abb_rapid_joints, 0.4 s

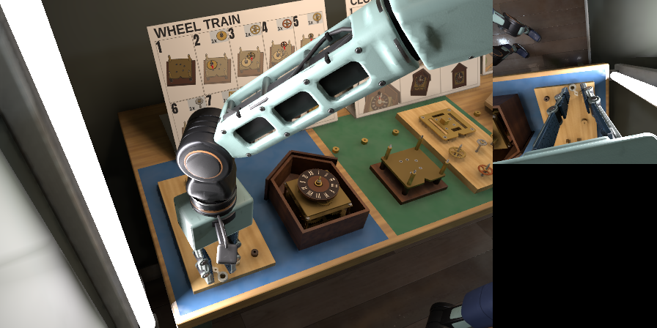R joints -24 51 -3 81 2 48 52, 570 216 914, 0 -1 -100, 53 85 -1, 29. Torso joints 430. Camera 380 502 1511, 31 -63 -72, -89 -46 2
MoveAbsJ [-23.6,51.2,-2.6,81.1,2.4,48.2,52.5], vmax, fine, tool0;
g_MoveTo 29.0;
Set_torso [430.0];

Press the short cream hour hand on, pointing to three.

MoveAbsJ [-22.0,51.4,-0.6,82.0,0.1,47.0,44.6], vmax, fine, tool0;
g_MoveTo 24.3;
